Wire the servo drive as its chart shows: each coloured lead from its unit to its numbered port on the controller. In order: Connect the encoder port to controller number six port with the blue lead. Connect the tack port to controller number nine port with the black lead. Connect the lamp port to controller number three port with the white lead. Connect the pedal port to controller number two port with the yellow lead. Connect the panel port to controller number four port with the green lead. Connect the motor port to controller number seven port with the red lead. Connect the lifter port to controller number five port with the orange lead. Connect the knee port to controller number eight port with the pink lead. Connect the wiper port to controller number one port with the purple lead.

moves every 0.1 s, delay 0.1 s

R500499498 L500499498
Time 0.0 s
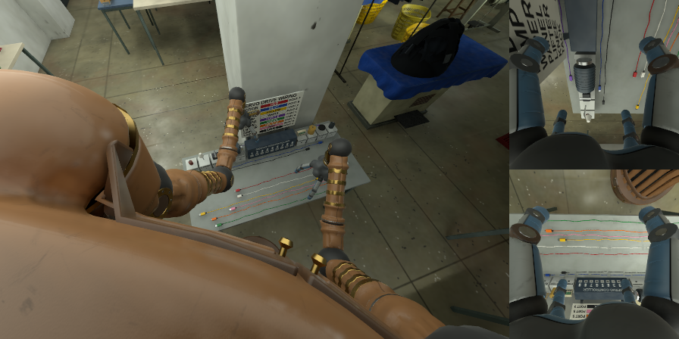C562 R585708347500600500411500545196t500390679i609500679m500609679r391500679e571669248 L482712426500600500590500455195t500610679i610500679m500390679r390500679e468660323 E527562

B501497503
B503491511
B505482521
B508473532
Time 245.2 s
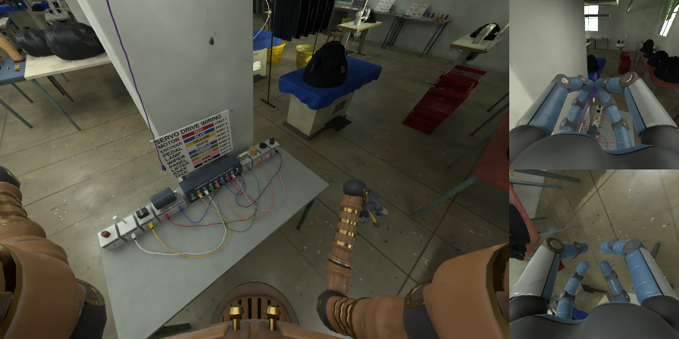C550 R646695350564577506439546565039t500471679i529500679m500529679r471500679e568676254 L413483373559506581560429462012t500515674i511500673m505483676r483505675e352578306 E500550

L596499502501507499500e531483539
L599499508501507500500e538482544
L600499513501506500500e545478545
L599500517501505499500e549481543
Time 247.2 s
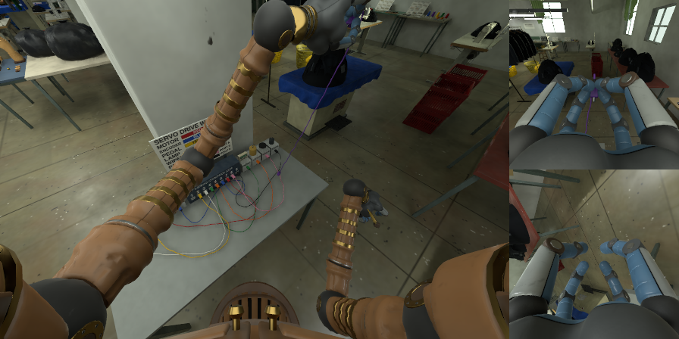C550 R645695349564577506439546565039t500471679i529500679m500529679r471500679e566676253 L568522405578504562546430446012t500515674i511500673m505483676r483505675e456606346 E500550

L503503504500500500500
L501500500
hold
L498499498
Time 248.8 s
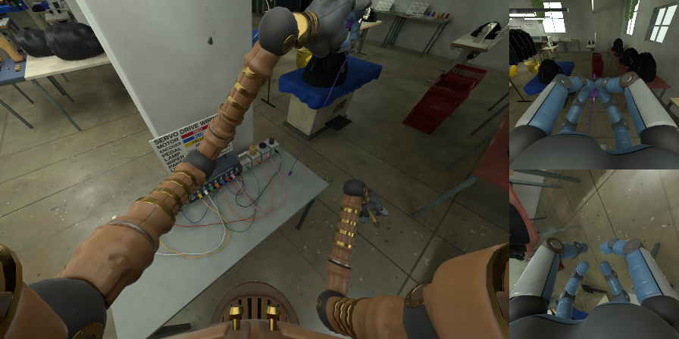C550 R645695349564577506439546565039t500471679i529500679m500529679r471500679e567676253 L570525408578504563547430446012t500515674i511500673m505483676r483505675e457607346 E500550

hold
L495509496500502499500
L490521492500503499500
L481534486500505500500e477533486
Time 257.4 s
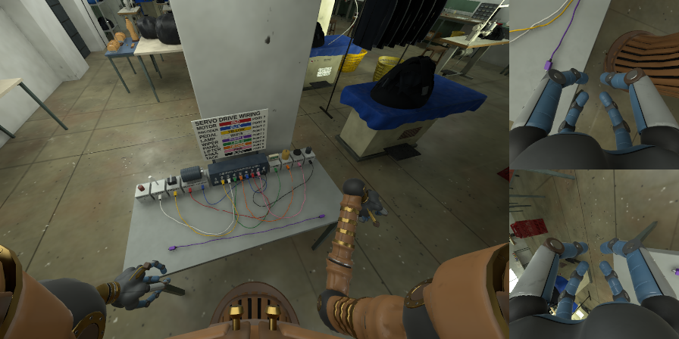C550 R645695351564577506439546565039t500471679i529500679m500529679r471500679e566676253 L407709279537588530593467484040t500529679i529500679m499470679r470500679e437652175 E500550

B503456564
B503462555
B502469545
B501476534
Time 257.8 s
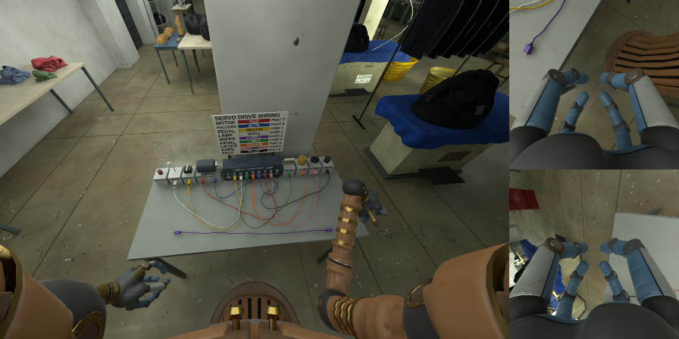C550 R645695351564577506439546565039t500471679i529500679m500529679r471500679e566676254 L406708279536588530593467484040t500529679i529500679m499470679r470500679e438652174 E500550

B500485522
B500494510
hold
hold
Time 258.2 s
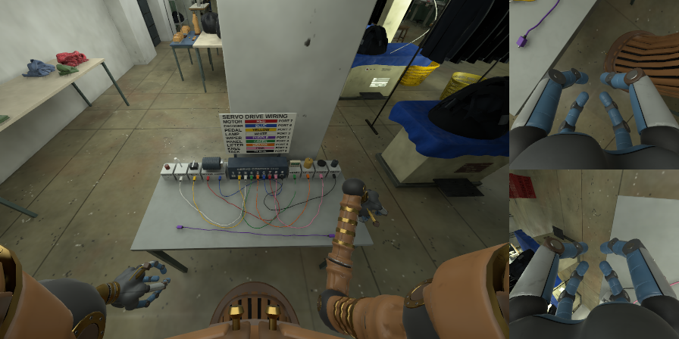C550 R645695351564577505439546565039t500471679i529500679m500529679r471500679e567676255 L406708279536588530593467484040t500529679i529500679m499470679r470500679e440652173 E500550

hold
hold
hold
hold
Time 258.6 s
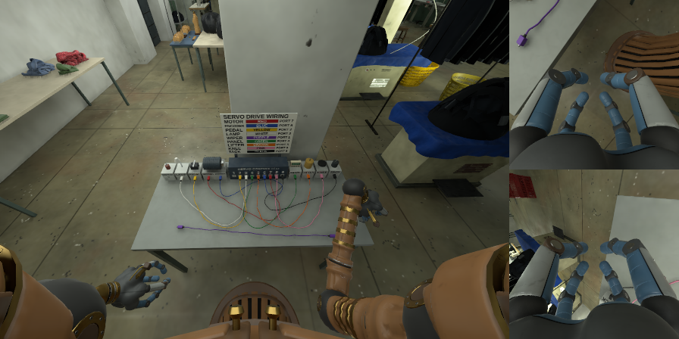C550 R645695351564577506439546565039t500471679i529500679m500529679r471500679e568676255 L407709279537588530593467484040t500529679i529500679m499470679r470500679e442652173 E500550

L500501500
L499502502501502501500
L498504505501504502500e499505506
L498506508501505503500e500508510
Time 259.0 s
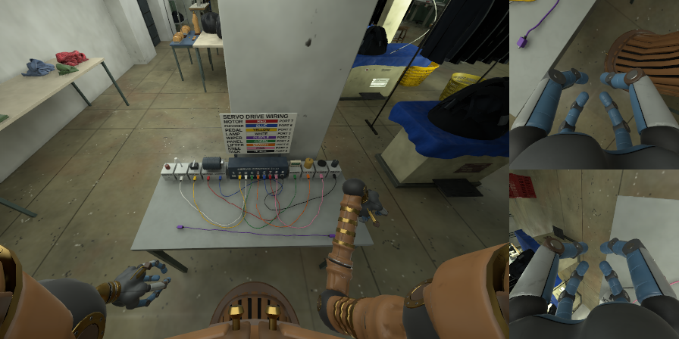C550 R645695351564577506439546565039t500471679i529500679m500529679r471500679e568676255 L407709280536588530593468482040t500529679i529500679m499470679r470500679e441652173 E500550

L498507511501506504500e500509512
L497508512502507505500e499510514
L497509515502508506500e499512516
L497510518502510506500e498513519
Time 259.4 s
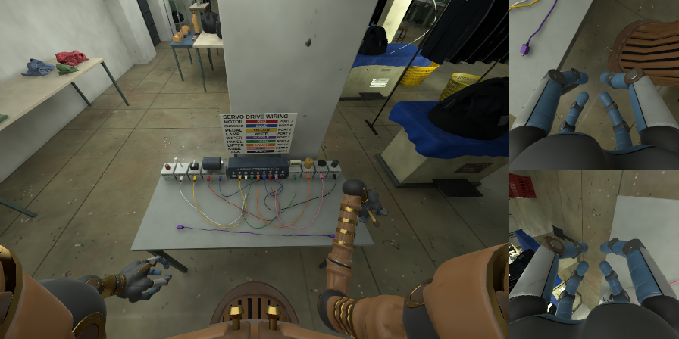C550 R645695351564577506439546565039t500471679i529500679m500529679r471500679e568676255 L406713284534590528593473473040t500529679i529500679m499470679r470500679e441656179 E500550

L496510521502511507500e498513522
L495511523502512508500e499514524
L496511525502513509500e499515526
L497510527502515509500e499515528
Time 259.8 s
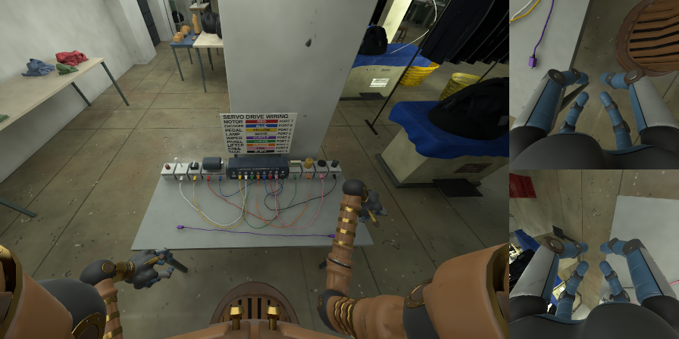C550 R645695351564577506439546564039t500471679i529500679m500529679r471500679e568676255 L403718295528592526588486455040t500529679i529500679m499470679r470500679e440662188 E500550

L497509530502516510500e498515530
L497508532502516510500e498514532
L496506534502517511500e499514534
L496504536502518511500e500513536
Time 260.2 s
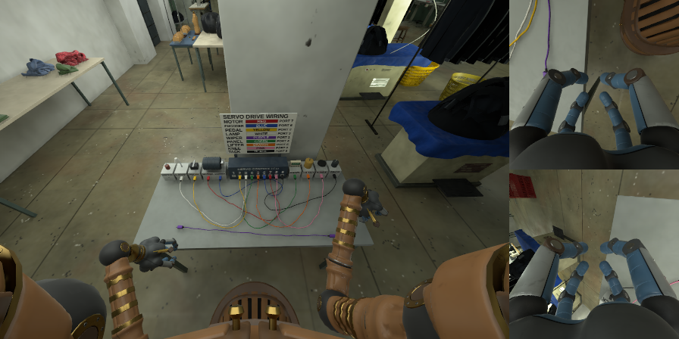C550 R645695350564577506439546565039t500471679i529500679m500529679r471500679e568676254 L401723309521595522575499434040t500529679i529500679m499470679r470500679e439669202 E500550

L497502538501518512500e500512538
L497500539501518512500e500510539
L498498539500519513500e500509539
L498497538499521514500e500507539
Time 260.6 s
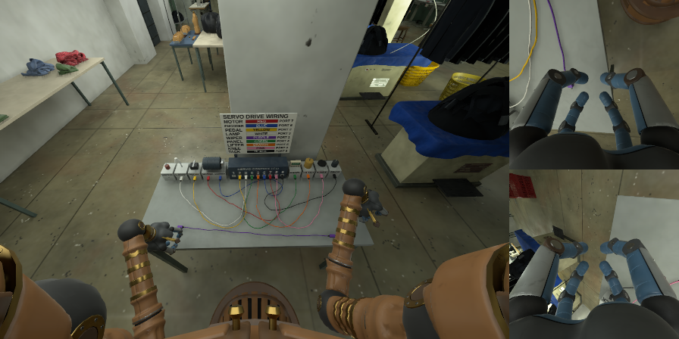C550 R645695350564577506439546564039t500471679i529500679m500529679r471500679e568676254 L399724326510598519552512415040t500529679i529500679m499470679r470500679e439674219 E500550

L500497536497524516500e501505538
L501499530494526518500e501503534
L502500523492526519500e502502527
L504499516491525518500
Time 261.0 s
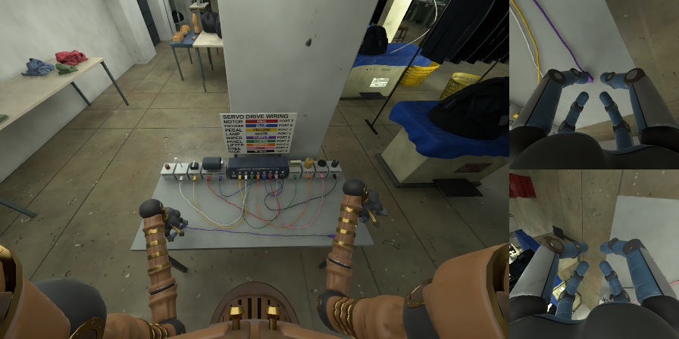C550 R645695350564577506439546564039t500471679i529500679m500529679r471500679e568676254 L398723341491599512513513402040t500529679i529500679m499470679r470500679e439676235 E500550

L504498512490524517500
L504496511490523517500
L505494511490522516500
L505492511490520515500
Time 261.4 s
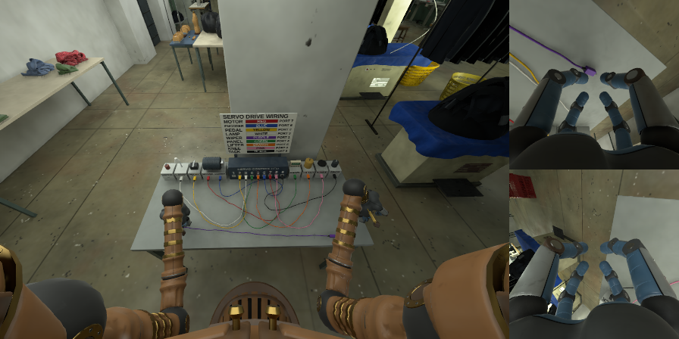C550 R645695350564577506439546565039t500471679i529500679m500529679r471500679e567676254 L399722346469595504474496403040t500529679i529500679m499470679r470500679e440677242 E500550

L505491510490518515500
L505489510491516514500
L505489509492515512500
L505489508492513511500
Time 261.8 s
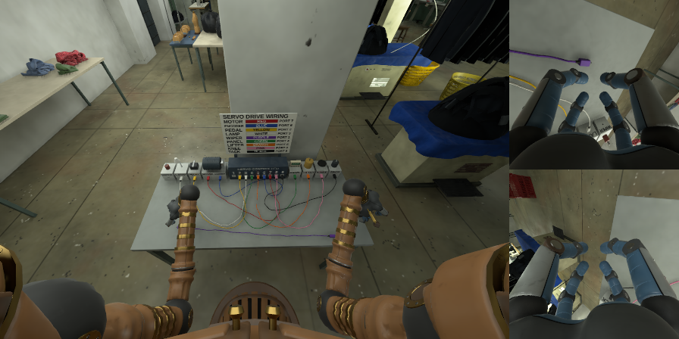C550 R645695350564577506439546565039t500471679i529500679m500529679r471500679e567676254 L401717351450587502452474416040t500529679i529500679m499470679r470500679e441677247 E500550

L505490507493511510500
L505490507495509508500
L504492505496507506500
L503494503496505505500
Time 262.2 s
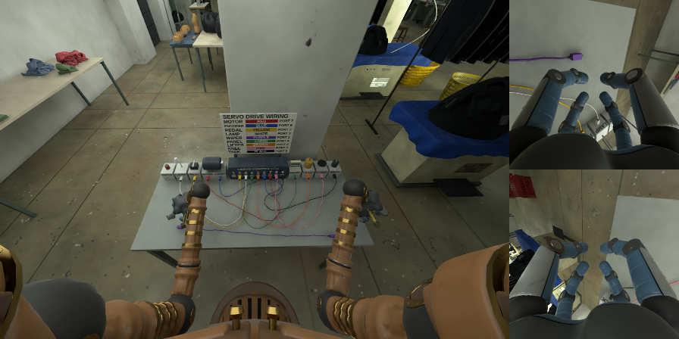C550 R645695350564577506439546565039t500471679i529500679m500529679r471500679e567676254 L403713355439579503444459428040t500529679i529500679m499470679r470500679e442677250 E500550

L501495502498503504500
L501497501499502502500
hold
hold
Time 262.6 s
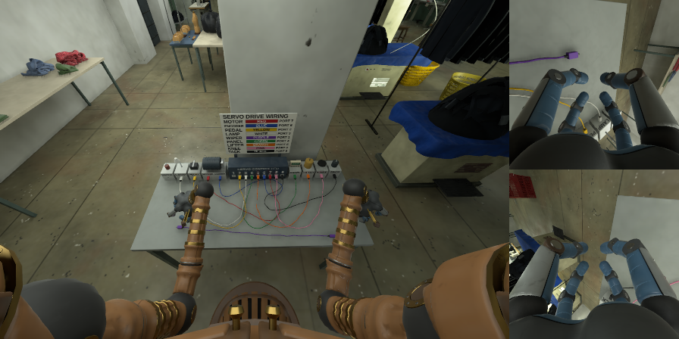C550 R645695350564577506439546565039t500471679i529500679m500529679r471500679e567676254 L403711356436577503443454432040t500529679i529500679m499470679r470500679e443676251 E500550

hold
hold
L499500499
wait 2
R489506498500501500500 L499502499
R476514497500502500500 L499504499
R463522497500504500500 L499507498
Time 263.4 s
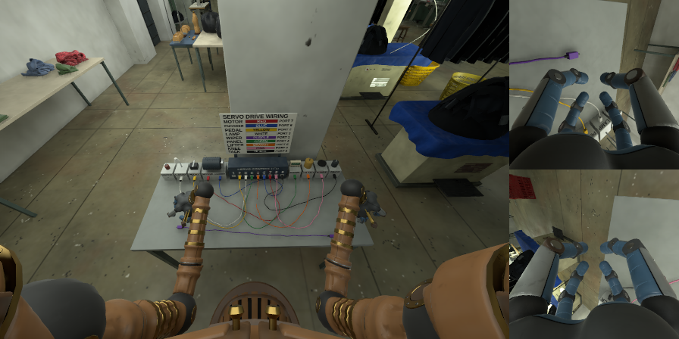C550 R642697350563577505439546565039t500471679i529500679m500529679r471500679e566676253 L403712356436577503443454432040t500529679i529500679m499470679r470500679e443676251 E500550

R455527496501505499500 L499509498
R451530496501505499500 L499510499
R451530496500505500500 L499510499
R455528496500505501500 L500509499
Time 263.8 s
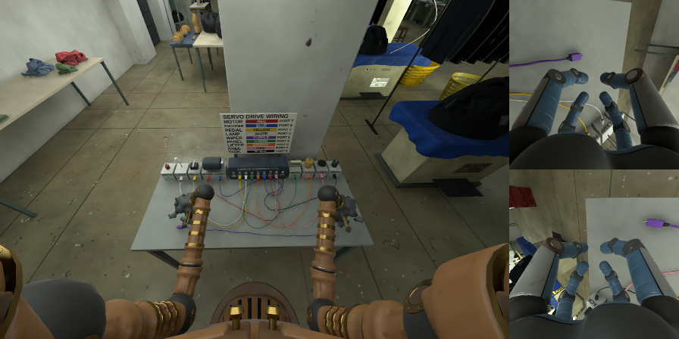C550 R622709348565576501445546570039t500471679i529500679m500529679r471500679e558677248 L403716356436577503443454432040t500529679i529500679m499470679r470500679e443677251 E500550

R460525496500504501500 L500508499501500500500
R471518497500503500500 L500506499
R481512498500502500500 L500503499
R491506498500501501500 L500501499
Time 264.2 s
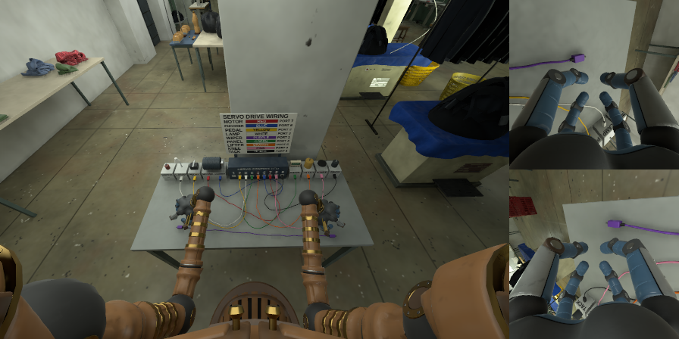C550 R607719347565576497449546573039t500471679i529500679m500529679r471500679e555676245 L403720356436576503443455432040t500529679i529500679m499470679r470500679e443677250 E500550

hold
R500499499
hold
hold
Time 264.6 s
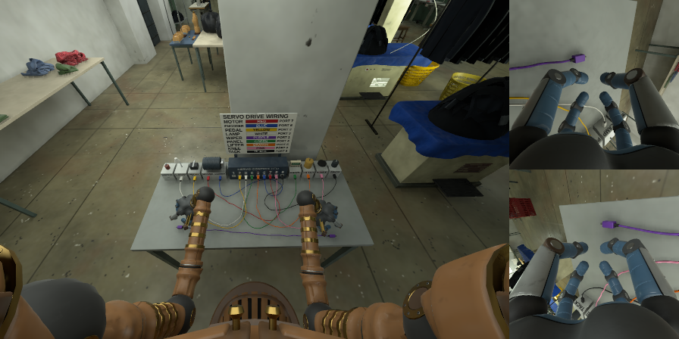C550 R605720347564577497449545573039t500471679i529500679m500529679r471500679e555676245 L403720356436577503443455432040t500529679i529500679m499470679r470500679e443677250 E500550

hold
R500499499
R499499499
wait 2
R500499499
hold
R503503491500499500500 L497503492
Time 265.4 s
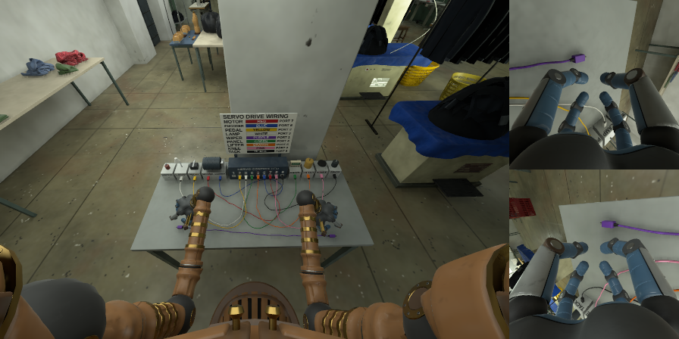C550 R605720347564577497449545573039t500471679i529500679m500529679r471500679e555676245 L403720356436577503443455432040t500529679i529500679m499470679r470500679e443677250 E500550

R508511476500496500500e471496475 L491511480500501500500
R510518468500494500500e462494466 L488518475
R508521470501494499500 L489523478500501499500e499500479
R505522480500496499500 L493522486
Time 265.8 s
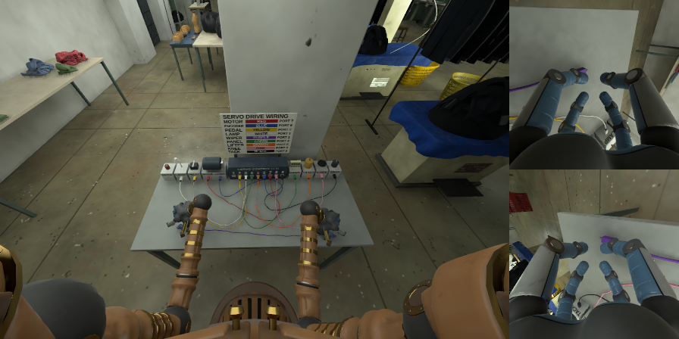C550 R608726337564577501444545570039t500471679i529500679m500529679r471500679e545675236 L399726348436577504442455432040t500529679i529500679m499470679r470500679e441677243 E500550

R503519492500498499500 L498518495500501500500
R502514499 L501513500
R500509500 L501508500
R500506499t500506500i494500500m500494500r505500500 L500505499t500494500i494500500m501506500r506500500
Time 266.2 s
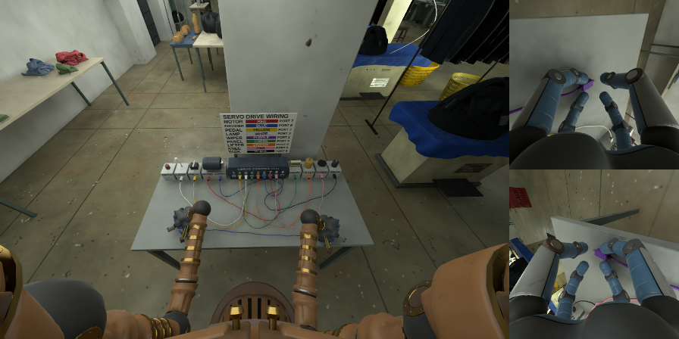C550 R609733334564576503443546568039t500471679i529500679m500529679r471500679e540674231 L398734346436577504441455433040t500529679i529500679m499470679r470500679e441677239 E500550

R500504498t500512500i489500500m500489500r511500500 L500503498t500488500i489500500m501512500r511500500
R500502498t500505499i497500499m500497499r504500499 L500502498t500493500i494500500m501506500r506500500
Rt500505498i493500497m500493497r507500497 Lt500496498i493500497m500506497r507500497
Rt500506496i489500494m500489494r510500495 Lt500496496i490499494m501509494r509500495
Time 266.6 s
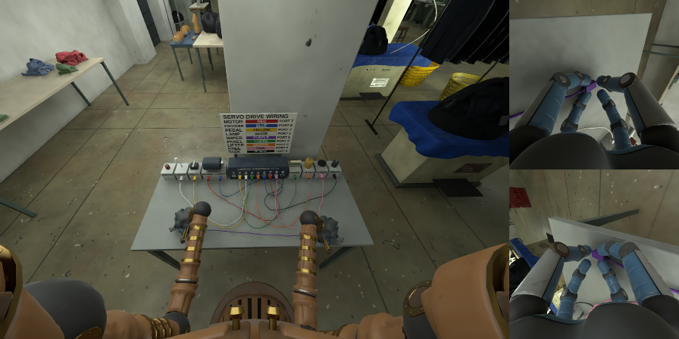C550 R609735334564576503443546568024t500479679i522500679m500522679r478500679e540674231 L398735346436577504441455433023t500520679i522501680m499478680r478500679e441677239 E500550

Rt500509496i484500493m500485493r514500494 Lt500492495i486499492m501514492r512500493
R500497500 L500497499
R500492499r506500497 L501492499t500497498m503510495
R499486499i491504495 L502485499
